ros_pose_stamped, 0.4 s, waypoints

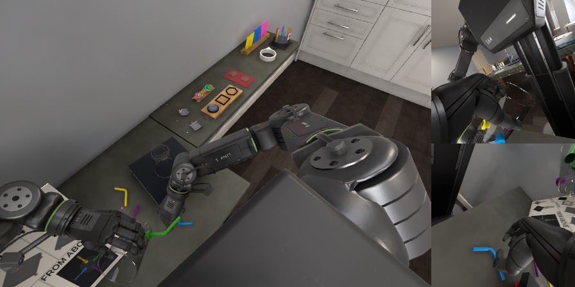R 323 -79 32, 0 0 -100, -31 95 0, 9, tips 14 24 91, 14 55 92, 6 36 62, -8 33 56, -18 33 50. L 278 44 233, -49 -13 -86, 59 68 -44, 58, tips 16 -1 106, 17 -74 107, 3 -70 106, -10 -70 102, -23 -72 92. Base. Head -41 54. Camera 108 -48 701, 44 -38 -81, -66 -75 0
right_pose: {position: {x: 0.3231, y: -0.0787, z: 0.0322}, orientation: {x: -0.157, y: 0.988, z: 0.001, w: 0.001}}
right_gripper: {position: 0.0093}
right_thumb: {thumb_x: 0.0143, thumb_y: 0.0236, thumb_z: 0.0906}
right_index: {index_x: 0.0145, index_y: 0.0548, index_z: 0.0916}
right_middle: {middle_x: 0.0055, middle_y: 0.0362, middle_z: 0.0620}
right_ring: {ring_x: -0.0085, ring_y: 0.0335, ring_z: 0.0557}
right_little: {little_x: -0.0177, little_y: 0.0331, little_z: 0.0499}
left_pose: {position: {x: 0.2781, y: 0.0437, z: 0.2330}, orientation: {x: -0.367, y: -0.892, z: 0.159, w: 0.211}}
left_gripper: {position: 0.0582}
left_thumb: {thumb_x: 0.0163, thumb_y: -0.0011, thumb_z: 0.1059}
left_index: {index_x: 0.0170, index_y: -0.0737, index_z: 0.1066}
left_middle: {middle_x: 0.0035, middle_y: -0.0701, middle_z: 0.1056}
left_ring: {ring_x: -0.0104, ring_y: -0.0700, ring_z: 0.1022}
left_little: {little_x: -0.0227, little_y: -0.0723, little_z: 0.0920}
base: {forward: 0.0000, left: 0.0000, turn_left: 0.000}
head: {pan: -0.721, tilt: 0.949}

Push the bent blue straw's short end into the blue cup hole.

right_pose: {position: {x: 0.3236, y: -0.0808, z: 0.0065}, orientation: {x: -0.156, y: 0.988, z: 0.001, w: 0.001}}
right_gripper: {position: 0.0088}
right_thumb: {thumb_x: 0.0144, thumb_y: 0.0235, thumb_z: 0.0906}
right_index: {index_x: 0.0144, index_y: 0.0546, index_z: 0.0916}
right_middle: {middle_x: 0.0055, middle_y: 0.0362, middle_z: 0.0617}
right_ring: {ring_x: -0.0085, ring_y: 0.0334, ring_z: 0.0556}
right_little: {little_x: -0.0182, little_y: 0.0331, little_z: 0.0492}
left_pose: {position: {x: 0.2784, y: 0.0436, z: 0.2334}, orientation: {x: -0.366, y: -0.892, z: 0.159, w: 0.211}}
left_gripper: {position: 0.0431}
left_thumb: {thumb_x: 0.0169, thumb_y: -0.0401, thumb_z: 0.1019}
left_index: {index_x: 0.0169, index_y: -0.0531, index_z: 0.1048}
left_middle: {middle_x: 0.0045, middle_y: -0.0523, middle_z: 0.1008}
left_ring: {ring_x: -0.0105, ring_y: -0.0706, ring_z: 0.1022}
left_little: {little_x: -0.0228, little_y: -0.0723, little_z: 0.0919}
base: {forward: 0.0000, left: -0.0001, turn_left: 0.000}
head: {pan: -0.719, tilt: 0.948}
